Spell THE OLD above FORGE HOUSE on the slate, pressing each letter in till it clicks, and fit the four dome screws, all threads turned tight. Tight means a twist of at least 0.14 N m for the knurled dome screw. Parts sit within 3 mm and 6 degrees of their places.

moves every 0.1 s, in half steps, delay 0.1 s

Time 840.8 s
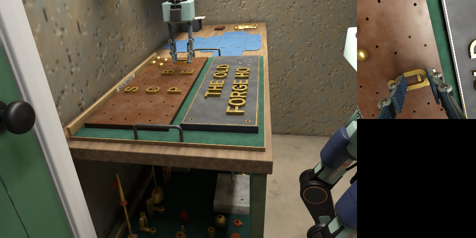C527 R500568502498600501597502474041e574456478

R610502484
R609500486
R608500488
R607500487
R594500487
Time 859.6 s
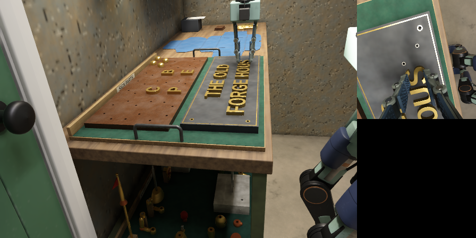C527 R552574507500600500597500474033e604440476

R441476487501500503508
R418488486500500500500
R404498483500500500508
R399502481
R397500480500500500505
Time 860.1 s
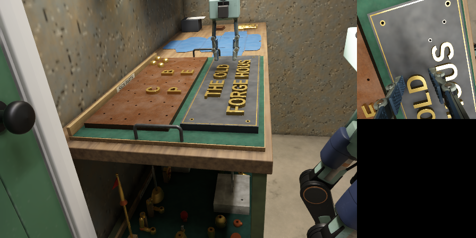C527 R532570503499600500596501474052e596442476

R400500481
R402502482
R412502484
R429504485
R450506491
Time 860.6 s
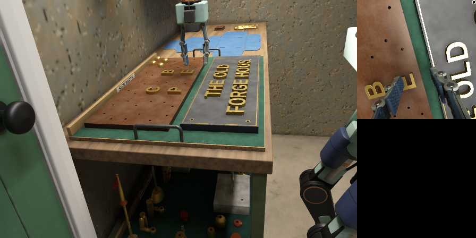C527 R506570498500600500596500474056e578452477

R470508496
R484506496
hold
R500502500
hold
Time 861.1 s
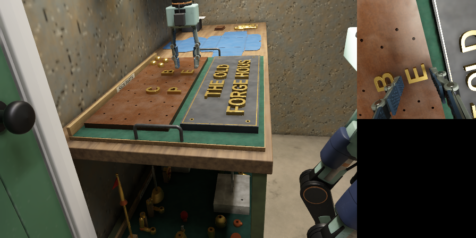C527 R500572496500600500597500474056e573456477

hold
hold
R500512500
R500526500
R500528500
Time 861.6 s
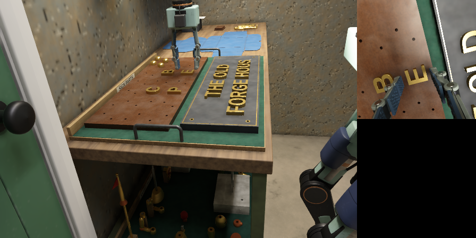C527 R500573497499600500596501474056e573456477

R500518500
hold
hold
R499500502500498500496
hold
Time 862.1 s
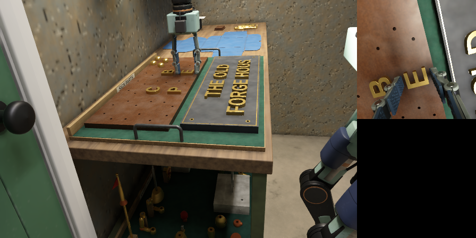C527 R500577497499600500597501474056e571458478

hold
hold
R503500499500502500477
hold
R500500500
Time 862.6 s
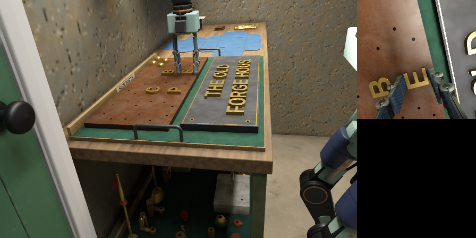C527 R500577497499600500597501474046e572458478

hold
hold
hold
hold
R500492500
R501480498
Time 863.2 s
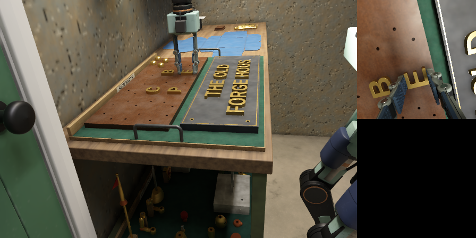C527 R500577497499600500597501474041e572458478

R507466492
R514456478
R529464453
R542480430500498500500
R551488418
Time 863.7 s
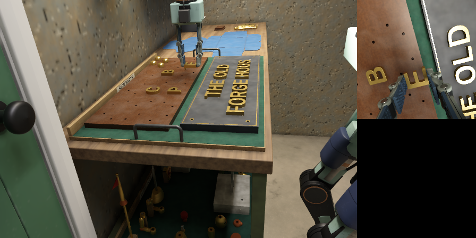C527 R505568489499600500597501474041e576451474

R553490417e529454466
R554492415
R554492415
R554492415
R554492415
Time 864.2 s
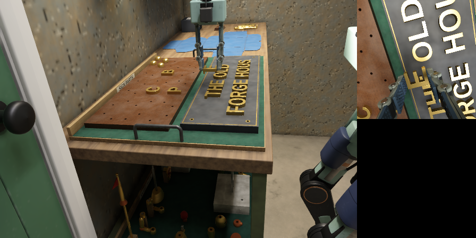C527 R519566467498600501597502474041e584437463

R554492415
R553492417
R545494429
R537498443
R526504456
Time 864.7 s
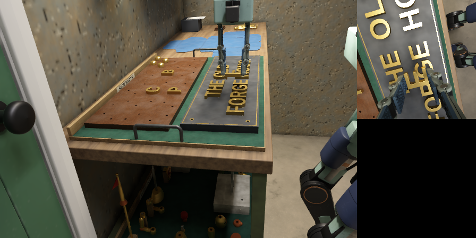C527 R533564445498600501597502474041e591428449

R516506474
R507506487
hold
R499502502
hold
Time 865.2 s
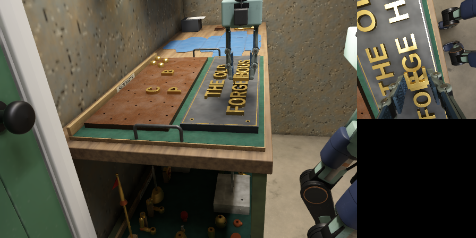C527 R536565440499600500597501475041e592427446

R500500500
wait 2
B500498500
B500494500
B500490500
B500486500
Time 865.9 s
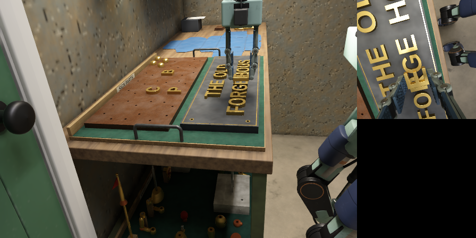C527 R536566441499600500597501474041e592427447

B500482500
B501479500
B501476500
B500473499
B500470499
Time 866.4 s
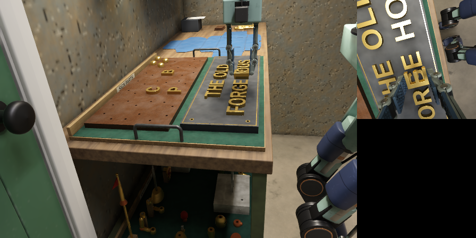C527 R538565450499600500597501474041e594427457

B501467500
B501465500
B500464500
B500462500
B501462500
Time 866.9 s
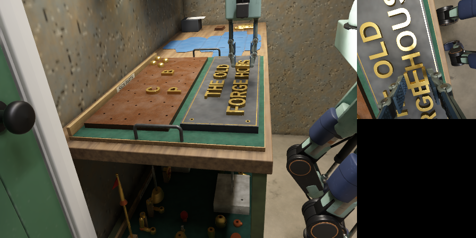C527 R543566469499600500597501474041e598427474

B501462499
B501462499
B500463500
B500464500
B500465500
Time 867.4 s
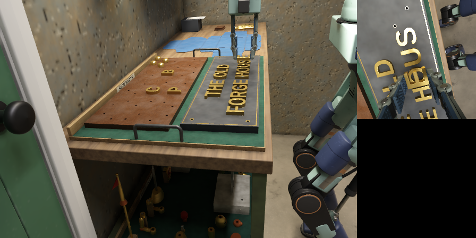C527 R548566489499600500597501474041e603427495

B501467499
B501469499
B501473500
B500476500
B500478500
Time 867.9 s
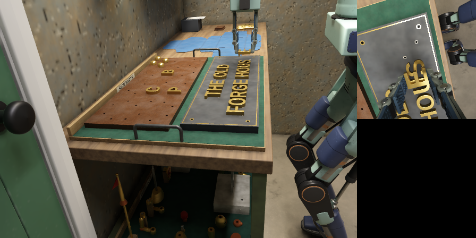C527 R552566506499600500597501474041e607427512

B500481500
B500486500
B500490500
B500494500
hold
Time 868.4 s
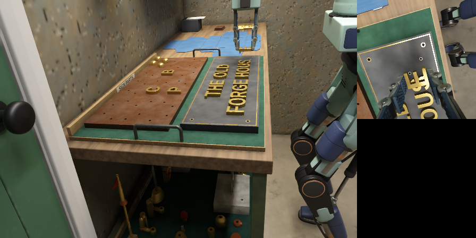C527 R554566515499600500597501474041e610427521

hold
hold
hold
hold
R501510504
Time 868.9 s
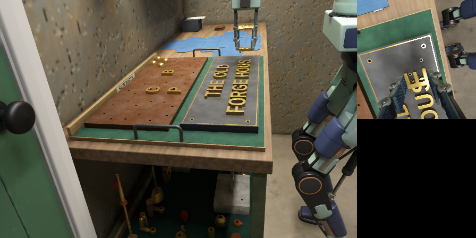C527 R554566515499600500597501474041e610427521

R503520510
R504522508
R501520504
R500512500
hold
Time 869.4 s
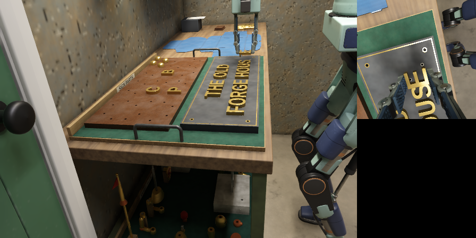C527 R555570517499600500597501474041e606429523

hold
hold
R499508502
R499516502
R499520502
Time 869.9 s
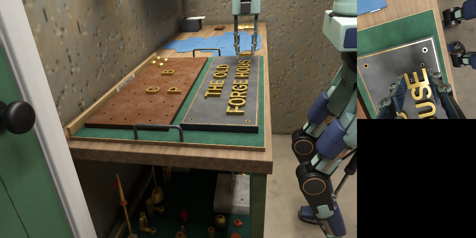C527 R555571517499600500597501474041e606429524

R500518500
R500514500
R500512500
R500508500
hold
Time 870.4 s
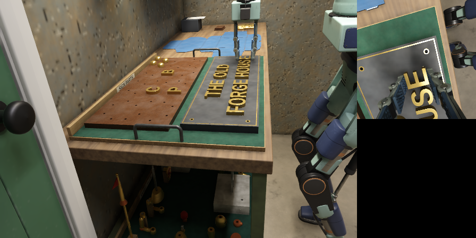C527 R555575517499600500597501474041e602432525

hold
R500502500500500500511
hold
hold
R500502500
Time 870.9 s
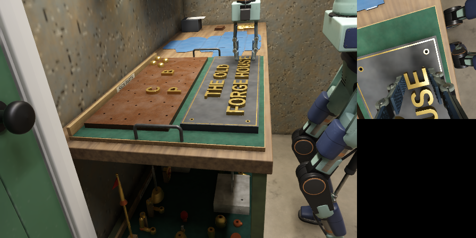C527 R554576517499600500597501474052e601432525

R500498500
R500482500
R500470500
R500476500
hold
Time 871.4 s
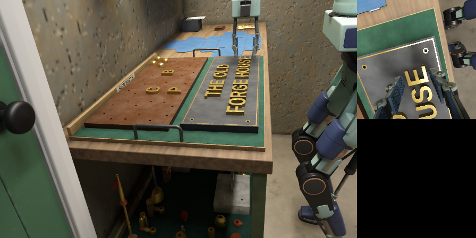C527 R555572517499600500597501474052e604430524

hold
R500502500500500500478
hold
hold
hold
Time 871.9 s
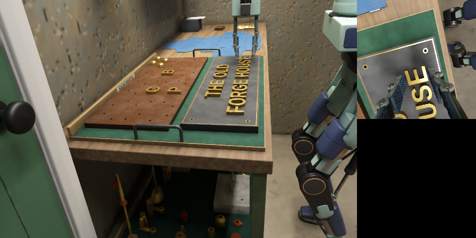C527 R555572517499600500597501474041e605430524

hold
hold
hold
R500512500
R500524500
R500528500
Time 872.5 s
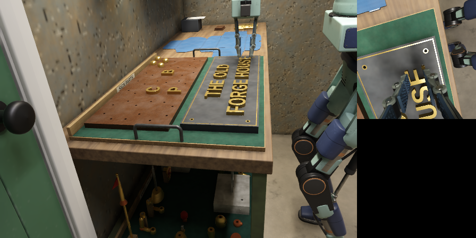C527 R555573517499600500597501474030e604430524

R500526500
R499522502
R499518502
R499516502
hold
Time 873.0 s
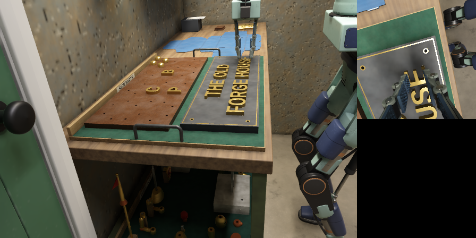C527 R555574517499600500597501474030e603431525

hold
R497500501500516500500
R493486502500532500500
R473472503500540500503
R451468506500542500504
R425482509500544500500
